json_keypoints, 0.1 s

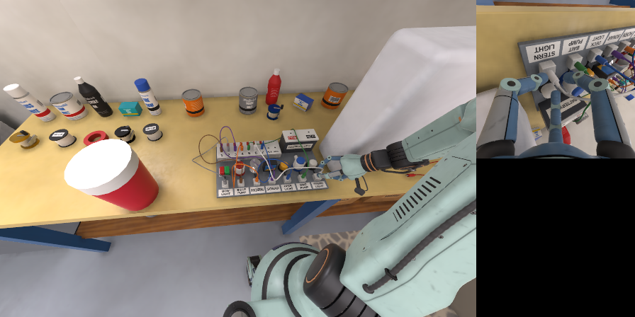R 340 -176 67, 29 48 -83, 41 72 56, 30, tips 0 -23 146, 20 12 147, -20 12 147. Base. Head -5 55. Camera 41 204 639, 57 -5 -82, -9 -100 0
{"arm": {"points": [305.0, -233.5, 166.0, 329.7, -193.4, 52.8, 350.0, -157.6, 81.0], "thumb": [0.0, -22.6, 146.3], "index": [19.9, 11.6, 146.6], "middle": [-20.1, 11.7, 146.7]}, "base": [0.0, 0.0, 0.000], "head": [-0.086, 0.958]}

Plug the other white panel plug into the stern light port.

{"arm": {"points": [300.4, -240.2, 181.9, 325.4, -199.4, 69.3, 345.1, -164.8, 96.5], "thumb": [0.0, -22.5, 146.3], "index": [18.9, 11.1, 146.3], "middle": [-19.1, 10.8, 146.4]}, "base": [0.0, 0.1, 0.000]}
